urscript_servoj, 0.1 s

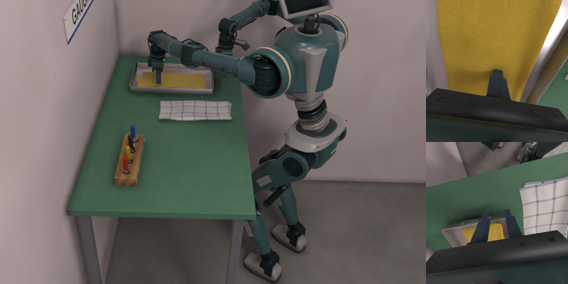R joints 97 14 -96 104 -84 84 49, 377 15 104, 0 0 -100, -65 76 0, 32. L joints 86 8 -105 32 101 -79 -118, 638 158 18, 0 0 -100, -64 77 0, 0. Torso joints 348. Base. Camera -643 1420 1037, 48 -64 -60, -78 -63 5
servoj([1.6930, 0.2422, -1.6691, 1.8109, -1.4712, 1.4747, 0.8494]) # right
rq_move(182) # right
servoj([1.5090, 0.1472, -1.8250, 0.5575, 1.7658, -1.3807, -2.0516]) # left
rq_move(255) # left
set_torso([0.348])
set_base([0.000, 0.000, 0.0000])

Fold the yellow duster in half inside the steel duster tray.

servoj([1.6920, 0.2416, -1.6695, 1.8078, -1.4709, 1.4748, 0.8468]) # right
servoj([1.4989, 0.1401, -1.8240, 0.5411, 1.7641, -1.3763, -2.0596]) # left
